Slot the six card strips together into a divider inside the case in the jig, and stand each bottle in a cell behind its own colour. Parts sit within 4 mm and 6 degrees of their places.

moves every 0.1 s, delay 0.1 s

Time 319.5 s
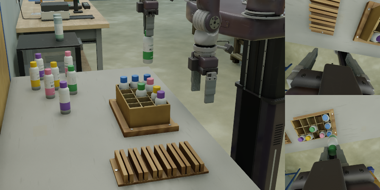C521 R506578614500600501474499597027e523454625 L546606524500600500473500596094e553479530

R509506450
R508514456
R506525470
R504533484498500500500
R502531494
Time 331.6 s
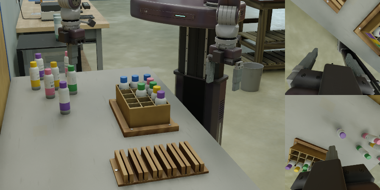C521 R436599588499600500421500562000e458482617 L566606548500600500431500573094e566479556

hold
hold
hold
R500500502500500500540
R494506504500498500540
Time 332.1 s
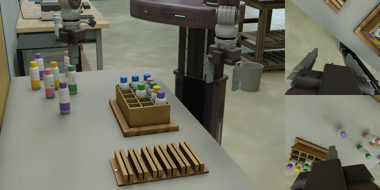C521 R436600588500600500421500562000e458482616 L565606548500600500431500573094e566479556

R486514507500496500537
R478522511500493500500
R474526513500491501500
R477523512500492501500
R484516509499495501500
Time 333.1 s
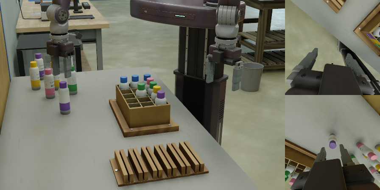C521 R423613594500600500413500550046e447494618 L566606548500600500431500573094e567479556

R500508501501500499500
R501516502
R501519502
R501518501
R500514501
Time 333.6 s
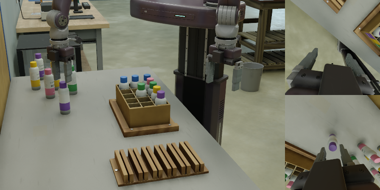C521 R423619594501600501413500550046e446500617 L566606548500600500431500573094e566479556

R500509501
hold
R501500501
hold
R501499501500500500460
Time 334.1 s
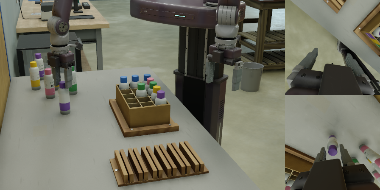C521 R423624594501600501413500550046e445504616 L566606548500600500431500573094e567479556

R500499501500500500460
R500499501500500500460
hold
R501493501
R501482501
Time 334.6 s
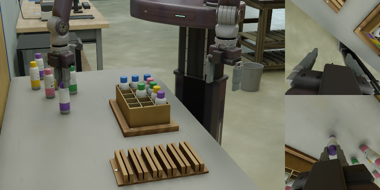C521 R423624594501600501413500550027e445504616 L566606548500600500431500573094e567479556

R504468499
R511457495
R521455490
R532460485500500500500
R540468481
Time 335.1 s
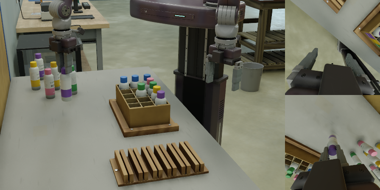C521 R428607592500600500413500550027e451489617 L565606548500600500431500573094e567479556

R545476478
R548484477
R549489476
R550493476499499499500
R550496476
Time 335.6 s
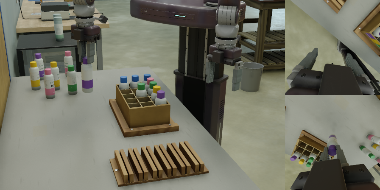C521 R452595580499600501413499550027e469478612 L566606548500600500431500573094e566479556

R550498476
R551499476
R550500476
R549501478
R542502480
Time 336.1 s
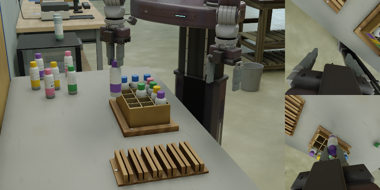C521 R479594567499600501413499549027e486479605 L566606548500600500431500573094e566479556

R531504486
R519504492
R508502498
hold
hold
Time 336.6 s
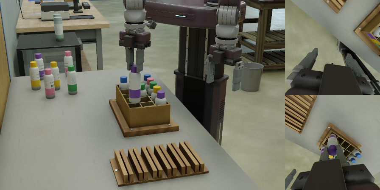C521 R493596560500600500413500549027e494483602 L566606548500600500431500573094e566479556

hold
hold
R499506503500500499500
R498512505499500498500
R498514504
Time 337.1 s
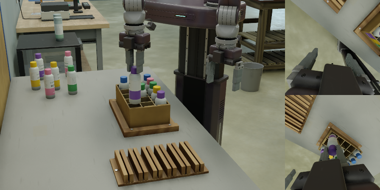C521 R493599560501600500413501549027e494484601 L566606548500600500431500573094e566479556

R499515503
R500521502
R500528501
R500533501
R500533502
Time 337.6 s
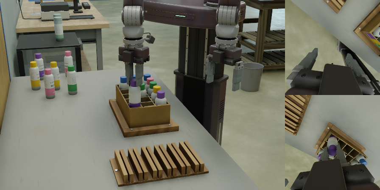C521 R493611561502600500413501549027e493492597 L566606548500600500431500573094e566479556

R500525502
R500515502
R500508502
R500504502
R500501501
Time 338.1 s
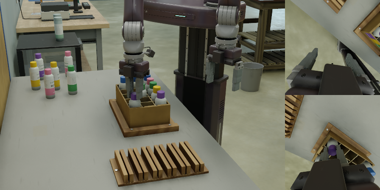C521 R493622561502600500413502549027e493502594 L566606548500600500431500573094e566479556

hold
hold
hold
R500499502500500500510
R500499502500500500508
hold
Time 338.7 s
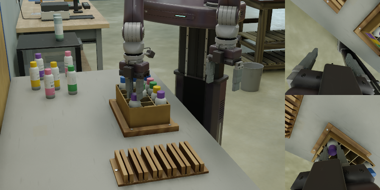C521 R493622561502600500413502549036e493503594 L566606548500600500431500573094e566479556

hold
R499493501
R499482501
R497473505
R492467511
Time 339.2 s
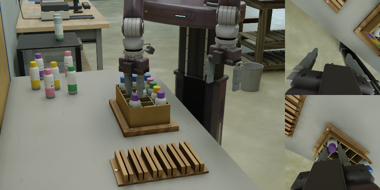C521 R492617561502600499413502549035e493500595 L566606548500600500431500573094e566479556

R484469521501500501512
R475477532
R468487540501500501500
R465495543
R465499544
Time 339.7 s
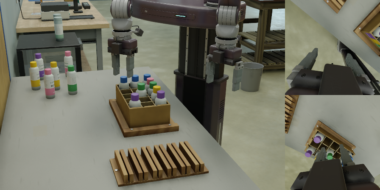C521 R480605575501600500413501549047e486485603 L566606548500600500431500573094e566479556

R465500544
R465500544
R465500545
R464501545
R464501545501501501500
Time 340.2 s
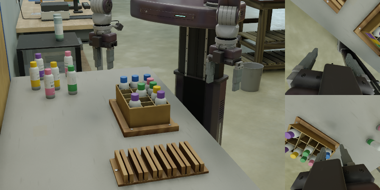C521 R461605598501600500413501549047e471481614 L566606548500600500431500573094e566479556

R464500545
R465500545
R465500545
R465500545
R465500545
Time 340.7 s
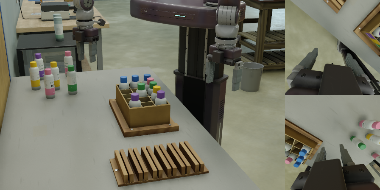C521 R443605619501600500413501550047e454480629 L566606548500600500431500573094e566479556

R465500545
R466503544501500501500
R468509541
R475515532
R486519520
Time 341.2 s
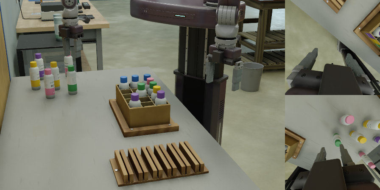C521 R423608643501600499413501550047e441482647 L566606548500600500431500573094e566479556

R494515509
R499507503
hold
hold
hold
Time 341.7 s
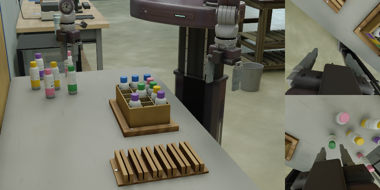C521 R420613646500600500413500550047e436488650 L565606548500600500431500573094e566479556

hold
R501508501
R502516501
R502519501
R501518501
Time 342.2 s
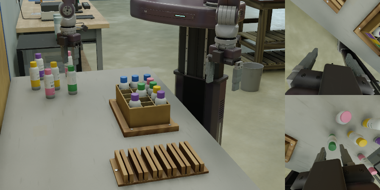C521 R421618646500600500413500550047e435491650 L565606548500600500431500573094e566479556

R500513501
R501508501
R502504500
hold
hold
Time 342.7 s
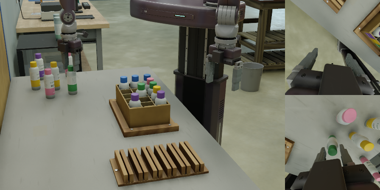C521 R421624646500600500413500550047e432498649 L565606548500600500431500573094e566479556

R500499501500500500460
R500499501500500500460
R501499501500500500471
hold
R501497501
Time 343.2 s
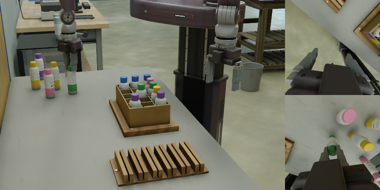C521 R421624646500600500413500550027e432498649 L565606548500600500431500573094e566479556

R501487501
R502475500
R505461497
R509452493
R515452486500500500500
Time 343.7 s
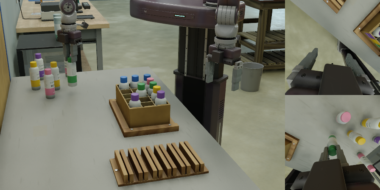C521 R422611645500600500413500550027e437488650 L565606548500600500431500573094e566479556

R521456480
R527462474
R532468469499500500500
R536476466
R538482464
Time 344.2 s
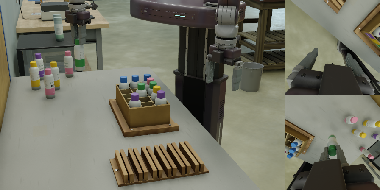C521 R435590632499600500413499550027e454468644 L565606548500600500431500573094e566479556

R540487462
R541490462
R540494462
R541497461
R541499461499500498500
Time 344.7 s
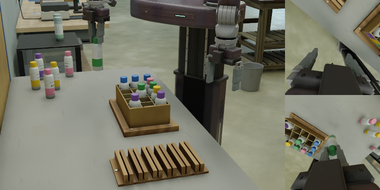C521 R457585612498600501413498550027e471463634 L566606548500600500431500573094e566479556

R541500462
R541503462
R540506462
R537513465
R533519469
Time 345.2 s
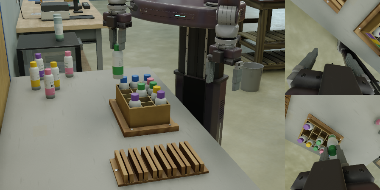C521 R478587591499600501413499550027e484466621 L566606548500600500431500573094e566479556

R523521480
R512520490
R504513497
hold
hold
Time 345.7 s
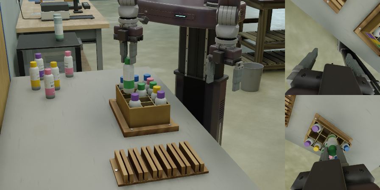C521 R486597583500600500413499550027e490475611 L566606548500600500431500573094e566479556

hold
hold
R500506503
R499513505
R499515504
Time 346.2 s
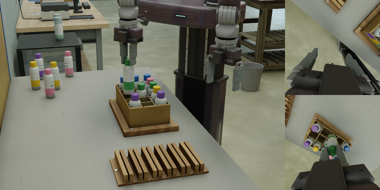C521 R486599584500600500413499550027e490476610 L566606548500600500431500573094e566479556

R500515502
R500521502
R500528502
R500532501
R500532501
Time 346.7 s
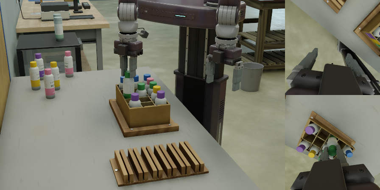C521 R486612584500600501413499550027e489485605 L566606548500600500431500573094e566479556

R500525501
R500516502
R500508502
R500504502
hold
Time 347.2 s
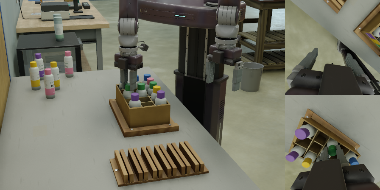C521 R486622584500600500413499550027e488497600 L566606548500600500431500573094e566479556

R500500501
hold
hold
R500500502499500500510
R500500502499500500508
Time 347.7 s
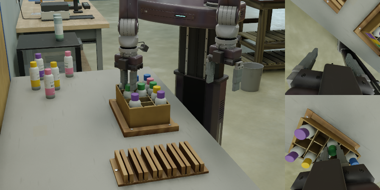C521 R486623584499600500413499550027e488497600 L566606548500600500431500573094e566479556

hold
R500499501
R500497501
R500487501
R498477503
R491471507
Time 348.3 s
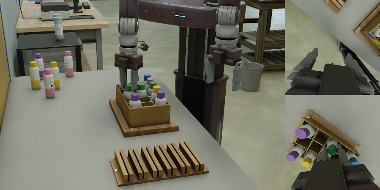C521 R486622584499600500413500550035e488495601 L566606548500600500431500573094e566479556

R482471512500500499512
R469476519
R458483525
R452489529
R451494530
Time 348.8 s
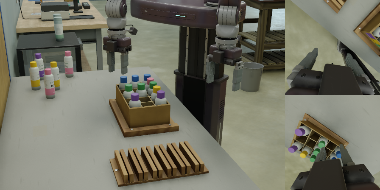C521 R474607591501600499413501550047e479482610 L566606548500600500431500573094e566479556

R452497530
R452499530
R451500530
R451500531501500502500
R451500530
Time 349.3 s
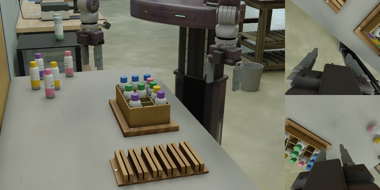C521 R450606604502600499413502550047e459481622 L566606548500600500431500573094e566479556

R451500530
R452500531
R452500530
R452501530
R452501530501500501500
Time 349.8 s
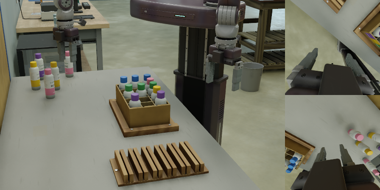C521 R421606621501600499413501550047e444484635 L566606548500600500431500573094e566479556

R455506528
R460512525
R472517517
R486518509
R495512504
